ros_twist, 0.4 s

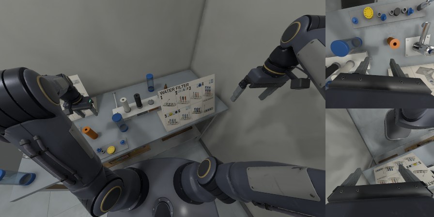R 316 -372 394, 0 0 -100, 0 100 0, 110. L 415 386 201, 0 0 -100, -11 99 0, 60. Base. Camera 45 -6 720, 59 -4 -80, -7 -100 0

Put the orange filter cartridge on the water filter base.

right_twist: {linear: {x: 0.000, y: 0.001, z: 0.000}, angular: {x: 0.00, y: 0.00, z: 0.00}}
right_gripper: {position: 0.110}
left_twist: {linear: {x: -0.098, y: 0.115, z: -0.119}, angular: {x: 0.00, y: 0.00, z: 0.00}}
left_gripper: {position: 0.063}
cmd_vel: {linear: {x: 0.000, y: 0.000}, angular: {z: 0.000}}
